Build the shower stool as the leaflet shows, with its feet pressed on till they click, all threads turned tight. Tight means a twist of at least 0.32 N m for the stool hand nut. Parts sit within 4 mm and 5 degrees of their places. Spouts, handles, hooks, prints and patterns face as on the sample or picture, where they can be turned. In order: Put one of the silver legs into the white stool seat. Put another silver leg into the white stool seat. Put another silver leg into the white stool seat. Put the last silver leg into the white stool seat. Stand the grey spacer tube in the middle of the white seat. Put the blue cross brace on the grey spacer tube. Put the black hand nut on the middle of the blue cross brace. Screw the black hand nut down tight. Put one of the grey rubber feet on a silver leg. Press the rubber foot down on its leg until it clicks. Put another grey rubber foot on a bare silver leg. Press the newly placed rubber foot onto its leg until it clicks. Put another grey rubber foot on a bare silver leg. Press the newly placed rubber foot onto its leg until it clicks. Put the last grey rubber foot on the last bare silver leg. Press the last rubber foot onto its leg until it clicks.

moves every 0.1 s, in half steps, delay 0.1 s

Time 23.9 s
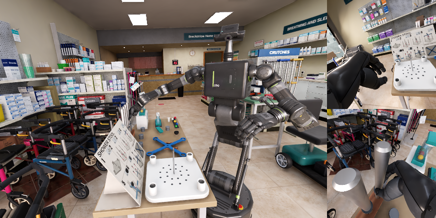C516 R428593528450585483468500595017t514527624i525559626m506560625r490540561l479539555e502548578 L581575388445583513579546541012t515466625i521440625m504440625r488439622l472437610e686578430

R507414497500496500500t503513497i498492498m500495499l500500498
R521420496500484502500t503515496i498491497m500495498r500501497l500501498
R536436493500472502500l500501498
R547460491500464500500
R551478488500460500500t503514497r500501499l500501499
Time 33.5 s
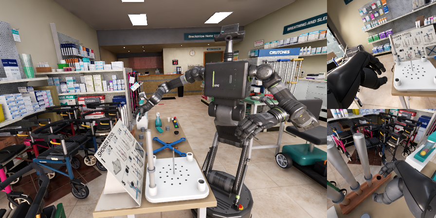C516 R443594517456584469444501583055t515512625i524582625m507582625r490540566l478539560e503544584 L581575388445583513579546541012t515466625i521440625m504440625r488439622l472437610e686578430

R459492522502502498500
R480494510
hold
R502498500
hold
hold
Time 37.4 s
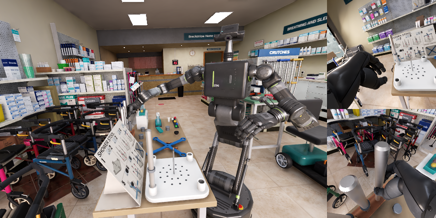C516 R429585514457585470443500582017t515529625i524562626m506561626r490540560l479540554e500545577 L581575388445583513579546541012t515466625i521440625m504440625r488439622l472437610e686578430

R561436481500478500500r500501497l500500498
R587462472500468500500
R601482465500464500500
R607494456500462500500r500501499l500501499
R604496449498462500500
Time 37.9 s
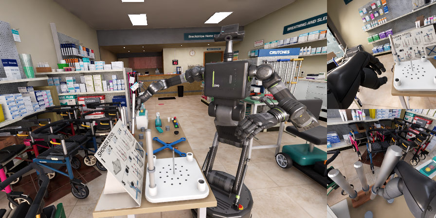C516 R450576506465585460424499565017t515529625i524562626m506560626r490541557l479540552e501537585 L581575388445583513579546541012t515466625i521440625m504440625r488439622l472437610e686578430

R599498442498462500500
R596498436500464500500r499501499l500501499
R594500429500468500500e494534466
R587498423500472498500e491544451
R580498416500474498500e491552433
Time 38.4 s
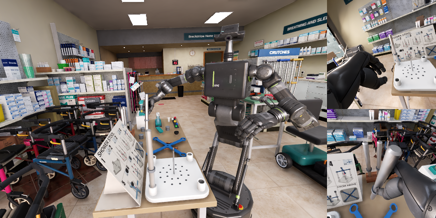C516 R475576489479585451408500539017t515529625i524562626m506560626r490542556l478542551e501544580 L581575388445583513579546541012t515466625i521440625m504440625r488439622l472437610e686578430

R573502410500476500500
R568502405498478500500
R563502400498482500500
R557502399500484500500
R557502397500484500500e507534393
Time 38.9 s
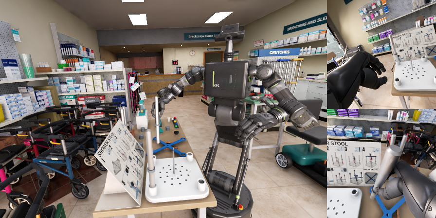C516 R493577464488585448403500522017t515529625i524562626m506560626r490542556l478542551e501558556 L581575388445583513579546541012t515466625i521440625m504440625r488439622l472437610e686578430

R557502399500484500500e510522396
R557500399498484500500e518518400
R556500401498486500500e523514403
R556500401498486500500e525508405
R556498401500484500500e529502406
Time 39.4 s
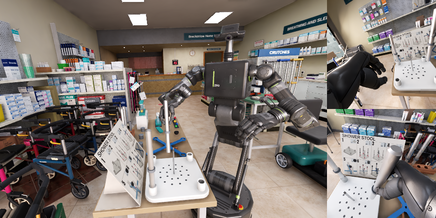C516 R508578438495585447400500509017t515529625i524562626m506560626r490542556l478542551e506563529 L581575388445583513579546541012t515466625i521440625m504440625r488439622l472437610e686578430

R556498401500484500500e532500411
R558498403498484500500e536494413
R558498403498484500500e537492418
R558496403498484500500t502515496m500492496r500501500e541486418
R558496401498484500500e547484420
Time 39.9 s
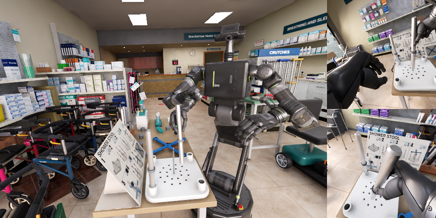C516 R523578412503585447400500495017t515529625i524562626m506560626r490542556l478542551e515561507 L581575388445583513579546542012t515466625i521440625m504440625r488439622l472437610e686578430

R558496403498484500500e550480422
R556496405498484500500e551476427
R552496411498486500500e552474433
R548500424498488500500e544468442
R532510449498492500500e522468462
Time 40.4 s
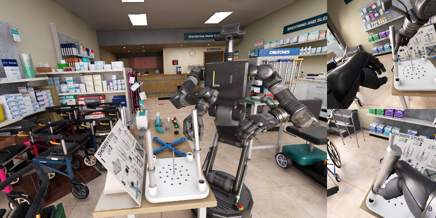C516 R537578387510585448402500482017t515529625i524562626m506560625r490543556l478542551e528555489 L581575387445582513579546542012t515466625i521440625m504440625r488439622l472437610e686578430

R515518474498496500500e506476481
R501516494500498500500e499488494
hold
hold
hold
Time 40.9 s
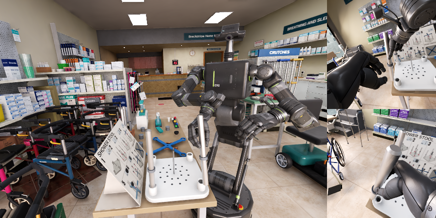C516 R539581383511585448402500480017t515529625i524562626m506560625r490543556l478542551e529551487 L581575388445583513579546541012t515466625i521440625m504440625r488439622l472437610e686578430

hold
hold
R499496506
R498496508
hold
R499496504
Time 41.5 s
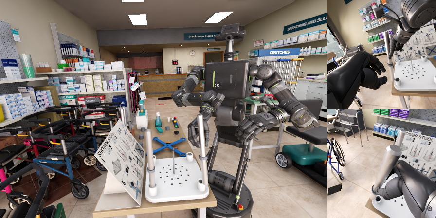C516 R539581384511585448402500480017t515529625i524562626m506560625r490543556l478542551e528552487 L581575388445582513579546541012t515466625i521440625m504440625r488439622l472437610e686578430

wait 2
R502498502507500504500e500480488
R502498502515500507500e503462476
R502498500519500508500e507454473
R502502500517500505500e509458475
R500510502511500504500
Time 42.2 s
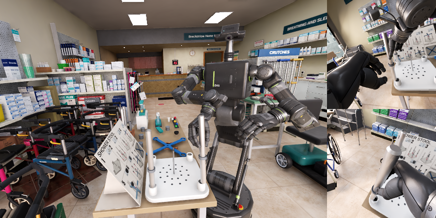C516 R540582384507590457402498480017t515529625i524562626m506560625r490543556l478542551e529544482 L581575387445582513579546541012t515466625i521440625m504440625r488439622l472437610e686578430

R499520504505500503500e504486491
R499532504e503494496
R499536504e504504499
R499536504e508514500
R499530504e508514500
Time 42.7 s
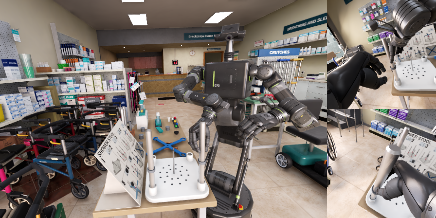C516 R539590384506592461402497480017t515529625i524562626m506560625r490543556l478542551e530543482 L581575388445582513579546541012t515466625i521440625m504440625r488439622l472437610e686578430

R500516502
hold
Rt500514496m500491496
hold
Rt500511497i499494498m500493497
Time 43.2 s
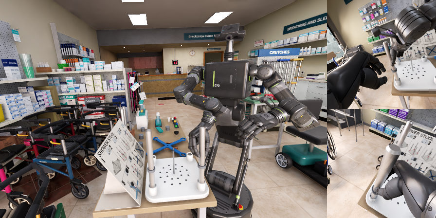C516 R539593384506592460402497480017t516529625i524562626m506560625r490543556l478542551e531544482 L581575388445582513579546541012t515466625i521440625m504440625r488439622l472437610e686578430

Rt500504499i500498499m500498499
Rt500499500i500501500m500501500
R502496502t500499500i500502500m500502500
R500494502t500498500i500502500m500502500
Rt500498500i500502500m500503500
R498492508t500495500i500505500m500506500r500499501l500499501
R497484528t500492499i499510500m500511500r500499502
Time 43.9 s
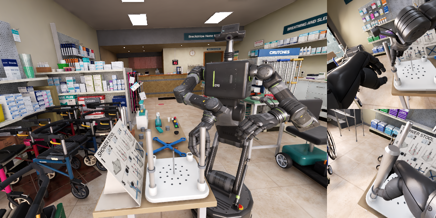C516 R539592384506592461402497480023t515526625i525565626m506563625r490543556l478542551e530544482 L581575387445582513579546542012t515466625i521440625m504440625r488439622l472437610e686578430

R490474551500502500500t500488499i499514500m500515500r500498506l501498505
R477468577501506496500t500489500i499513500m500514500r500499504l501499503
R465470593500514492500l501499506e431502558
R448480598498524487500r500498503e434506566
R436492595497530485500t500499500r500498503l500499504e442512568
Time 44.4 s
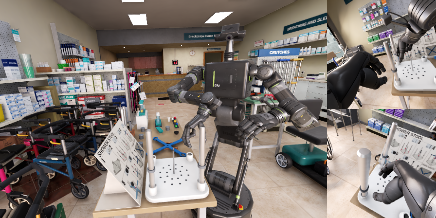C516 R534586400506591460401500486054t515512625i523581626m506581625r490541561l479540556e516545494 L581575388445582514579546541012t515466625i521440625m504440625r488439622l472437610e686578430

R428500594497534485500r500499503l500500502e449516573
R430504596497536485500l500500501e452518576
R432502597494536487500r500501501e458516579
R436504597494534487500r500501501e464516580
R437504600496534489500r500501501e467512583
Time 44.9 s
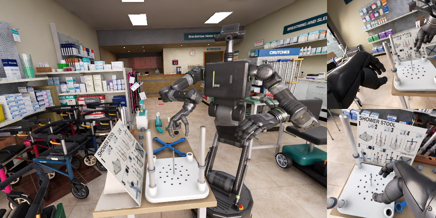C516 R516587424504589454402513516055t515512625i523581626m506582625r490540564l478539559e503549514 L581575388445582514579546542012t515466625i521440625m504440625r488439622l472437610e686578430

R440506598498534491500r500500501e472508580
R441508600497534493500r500500501e476506581
R443508601497534495500e479504584
R448510600498532498500e484500582
R446510597500532500500
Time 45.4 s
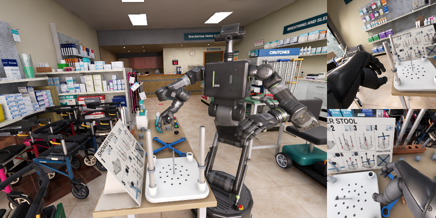C516 R501589449496587451412520544055t515512625i523582626m506582625r490540566l478539559e497551536 L581575388445582514579546542012t515466625i521440625m504440625r488439622l472437610e686578430

R439508592502528500500
R431508588504526503500
R426506583503524507500e492480572
R423506579503522507500e495476566
R418504575502520509500e498474563
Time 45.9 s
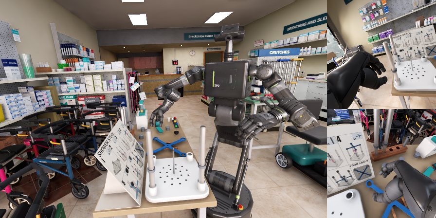C516 R483591472482587454425517563055t515512625i523582626m506582625r490540566l478539559e495547555 L581575388445582513579546541012t515466625i521440625m504440625r488439622l472437610e686578430

R416504573504520509500e499476555
R415504571504520509500e500478549
R413504568506518511500e502480543
R409502566506516511500e503480537
R410502564506516511500e502482529
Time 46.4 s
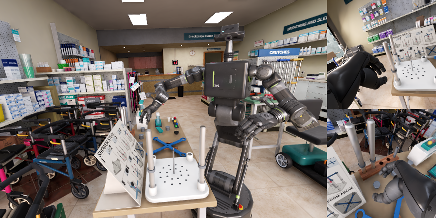C516 R460592491468587462435509576055t515512625i523582626m506582625r490540566l478539559e496541568 L581575388445583513579546541012t515466625i521440625m504440625r488439622l472437610e686578430

R415500557506514511500
R425502550506512509500
R441500539505510507500
R462500525503506507500
R482500511
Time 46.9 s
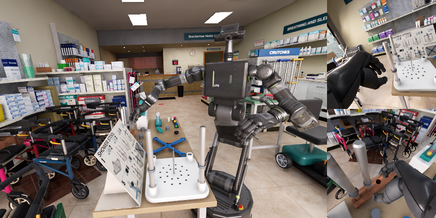C516 R441593504458585470444501583055t515512625i523582626m506582625r490540566l478539559e496539571 L581575388445583513579546541012t515466625i521440625m504440625r488439622l472437610e686578430

R495498505
hold
hold
hold
hold
R503500496
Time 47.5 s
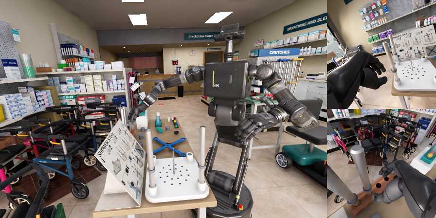C516 R439593505456585470444500583055t515512625i523582626m506582625r490540566l478539559e496539572 L581575388445583513579546541012t515466625i521440625m504440625r488439622l472437610e686578430

hold
hold
hold
R487504491500502500500t500505500i500495500m500495500
R473512484
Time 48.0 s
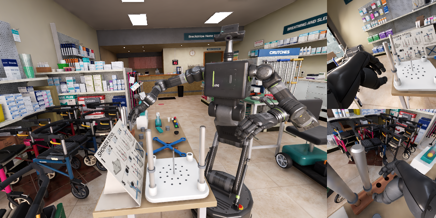C516 R439594504456585471444500583053t515512625i523581626m506581625r490540566l478539559e496540570 L581575388445583513579546541012t515466625i521440625m504440625r488439622l472437610e686578430

R464516477i500495500m500495500
R462518476t500504500i500494500m500495500
R469514480t500504500i500494500m500495500
R480508486t500504500i500494500m500495500
R491502492t500505500i500494500m500495500
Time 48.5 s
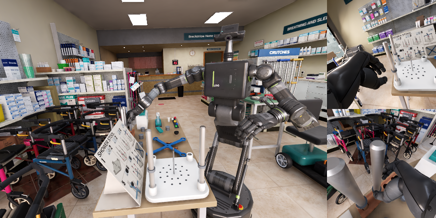C516 R430598499456585471445500583037t516519625i523571626m506572625r490540566l478539559e495544563 L581575388445583513579546541012t515466625i521440625m504440625r488439622l472437610e686578430

Rt499505500i500494500m500495500
Rt499505500i500494500m500495500
Rt500506500i500494500m500495500
Rt500506500i500494500m500495500
Rt500506500i500494500m500495500
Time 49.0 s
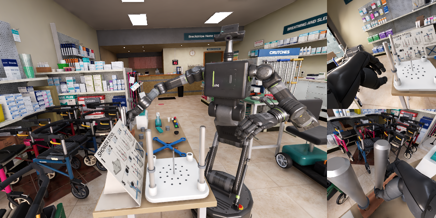C516 R430598498456585471445500583022t515527625i524563626m506565625r490540566l478539559e495544562 L581575388445583513579546541012t515466625i521440625m504440625r488439622l472437610e686578430

Rt500501499i500498499m500495500
Rm500495500
Rt500505499i500496499m500499500
Rt501512498i499494499m500499499r500500499l501500499
Rt501515497i499493499m500498498r500500497l501500497
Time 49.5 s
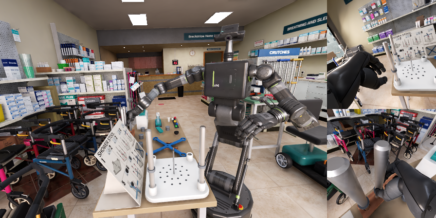C516 R430598499456585471445500583019t515527625i524561626m506562626r490540566l478539559e495544562 L581575388445583513579546541012t515466625i521440625m504440625r488439622l472437610e686578430

Rt501513497i499493498m500496498
Ri499492498r500500497
Rr500500497l501500498
R500494500m499495498l501500498
R500472500t502512497i498492497r500500497l500500498
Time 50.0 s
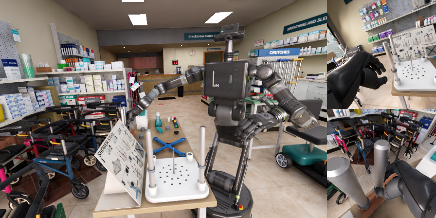C516 R430598498456585471444500583018t514529625i525561626m507562625r490540561l479540555e495544562 L581575388445583513579546541012t515466625i521440625m504440625r488439622l472437610e686578430

R500444500r500500497l500500498e493474507
R502422500t502513497l500500498
R508416502500498500500t502514496i498491497r500501498l500501498
R531420506500490500500t502515496m500495498l500501498
R559432510500480500500r500501499
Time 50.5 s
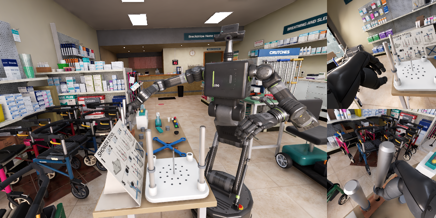C516 R432581499457585470442500582017t514529625i524561626m506561625r490540558l479540552e494537566 L581575388445583513579546541012t515466625i521440625m504440625r488439622l472437610e686578430

R584456498500470502500t503515496r500501499l500501499
R594476478500466500500
R590488447498466500500e500496500
R577490419498470500500i499490497r499501499e492508468
R565492401500474500500e487520440
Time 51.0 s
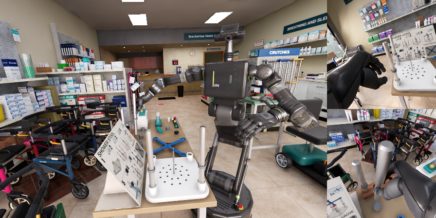C516 R454574490466584458423500563017t515529625i524561626m506561625r490541557l478541551e495534571 L581575388445583513579546541012t515466625i521440625m504440625r488439622l472437610e686578430

R557492397500480500500e487526424
R553496398500482500500r500502499e490526418
R553496398500480500500e494524415
R550498400500480500500e498518416
R550504400500480500500
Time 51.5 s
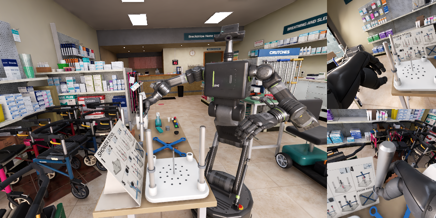C516 R468574463474585454413500548017t515529625i525561626m506561625r490543556l478541551e493540551 L581575388445583513579546541012t515466625i521440625m504440625r488439622l472437610e686578430

R551508398498480500500
R551510398498480500500
R547514407500482500500e515512423
R542516421500484500500e515508434
R527520448498490500500
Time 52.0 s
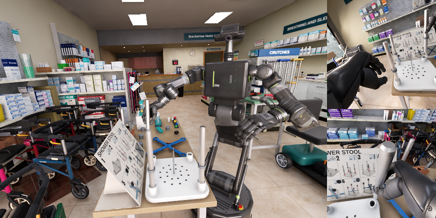C516 R480577438482585450406500534017t515529625i525561626m506561625r490543556l478541551e496544530 L581575388445583513579546541012t515466625i521440625m504440625r488439622l472437610e686578430

R515524474498494500500
R505516495
hold
R499498504
hold
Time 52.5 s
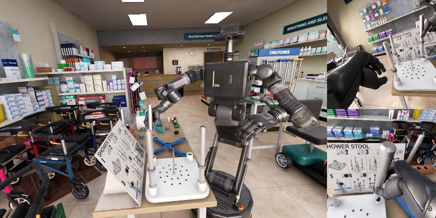C516 R482581435484585449405500531017t515529625i525561626m506561625r490543556l478541551e497546528 L581575388445583513579546541012t515466625i521440625m504440625r488439622l472437610e686578430

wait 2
R499498504t503515496i497489497
hold
R499496504
R501496504
hold
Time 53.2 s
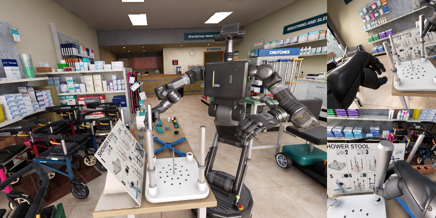C516 R482581435484585449405500531017t515529625i524561626m506560625r490543556l478541551e497546528 L581575388445583513579546541012t515466625i521440625m504440625r488439622l472437610e686578430

hold
R500506502506500501500
R500514502512500502500
R502522500510500502500
R502526500
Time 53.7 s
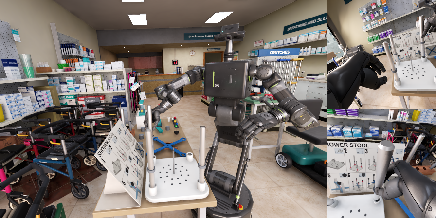C516 R481583435483587453405498531017t515529625i524561626m506560625r490543556l478541551e498547526 L581575388445583513579546541012t515466625i521440625m504440625r488439622l472437610e686578430

R502534502
R501538504
R502536502e504510501
R500530502
R500516502500500500500
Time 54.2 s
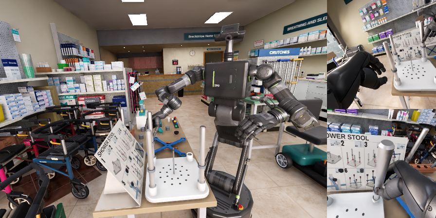C516 R482593435483587454405498531017t515529625i524561627m506560625r490543556l478541551e499550526 L581575388445583513579546542012t515466625i521440625m504440625r488439622l472437610e686578430

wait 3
R500498502t502512497i498491497m500498499
R500496502t501504499i499497499m500499500
Rt500499500i500501500m500501500
R500494502t500499500i500501500m500501500
Rt500498500i500502500m500502500
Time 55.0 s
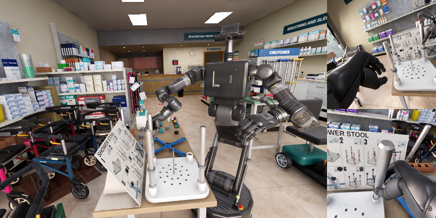C516 R482594435483587455405498531020t515527625i524562627m506561625r490543556l478541551e499550527 L581575388445583513579546541012t515466625i521440625m504440625r488439622l472437610e686578430

R501492504t500498500i500502500m500503500
R509484524t500495499i500506499m500506500r500499501l500499501
R515476548500502500500t500491499i499512499m500511500r500499502l500499504
R506472573498508500500t500487500i499516499m500515501r500498506l500499503
R490474590496514499500t500488500i500514499m500514500r500499504l501499506
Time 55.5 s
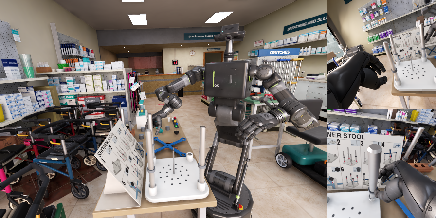C516 R483590443482587454406498533040t515518624i524574626m506573625r490542558l478540554e497550533 L581575388445582514579546541012t515466625i521440625m504440625r488439622l472437610e686578430

R465488595494524499500t500494500r500498506e485486575
R443502591492532500500i500503500r500499505l501499504e491488567
R435508589492536500500l500500502e495492564
R439510590494534501500e498494563
R441508592495536503500r500500501l500500501e500494559
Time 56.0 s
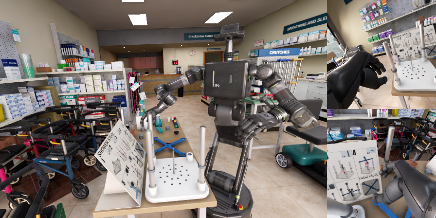C516 R470589467470584455418501557055t515512624i524582625m506582625r490540565l478539559e495547551 L581575388445582513579546541012t515466625i521440625m504440625r488439622l472437610e686578430

R441510590497534504500e502490553
R429508580500534502500e500488539
R418510563500532498500e498488522
R415508548503528496500
R420506535503524496500
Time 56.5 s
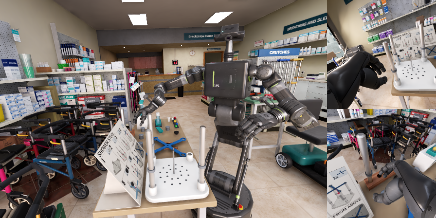C516 R450592486458584465437501578055t515512624i524582625m506582625r490540566l478539560e495545560 L581575388445583513579546541012t515466625i521440625m504440625r488439622l472437610e686578430

R438502522502516498500
R460502515502510500500
R480498506
R496498501500502500500
hold
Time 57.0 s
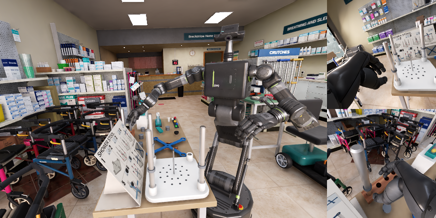C516 R440593489456585470444500583055t515512624i524582625m506582625r490540566l478539560e495545558 L581575388445583513579546541012t515466625i521440625m504440625r488439622l472437610e686578430

hold
hold
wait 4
R487506491t500505500i500495500m500496500
R473512484502500500500
R462518478t500505500i500495500m500496500
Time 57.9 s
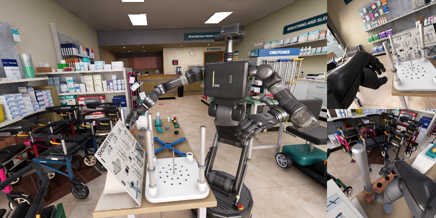C516 R438595488456585470444500583048t515515624i524578626m506579625r490540566l478539560e495546555 L581575388445583513579546541012t515466625i521440625m504440625r488439622l472437610e686578430

R462518476t500504500i500495500m500496500
R469514480t500504500i500495500m500496500
R478508486i500495500m500496500
Rt500504500i500495500m500496500
Rt500504500i500495500m500496500
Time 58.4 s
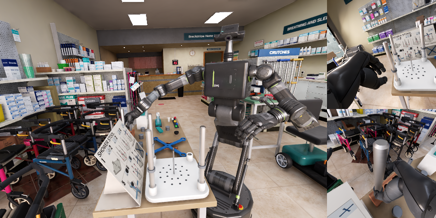C516 R431598483456585471444500583037t515520624i524571626m506573625r490540566l478539560e495547548 L581575388445583513579546541012t515466625i521440625m504440625r488439622l472437610e686578430

Rt500504500i500494500m500496500
Rt500504500i500494500m500496500
Rt500504500i500494500m500496500
R500498500t500504500i500494500m500496500
Rt500504500i500494500m501496500
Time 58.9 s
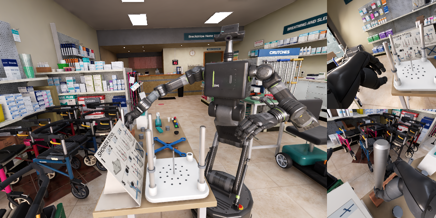C516 R431598483456585471444500583024t515526624i524563626m506567625r490540566l478539560e495547548 L581575388445583513579546541012t515466625i521440625m504440625r488439622l472437610e686578430

Rt500504500i500496500m501496500
Rt500499500i500500499m500496500
Rm500496500
Rm500496500
Rm500496500
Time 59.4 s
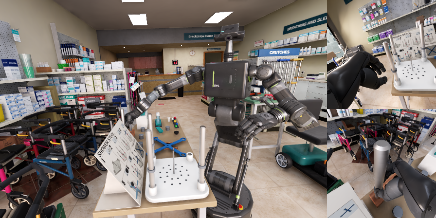C516 R431598483456585471444500583021t515525625i524562625m506561625r490540566l478539560e495547548 L581575388445583513579546541012t515466625i521440625m504440625r488439622l472437610e686578430

Rm500495500
Rt500506499i500499500m500499500
Rt501511498i499497500m500499499r500500498l501500497
Ri499497499r500500497
Ri499496499m499496498
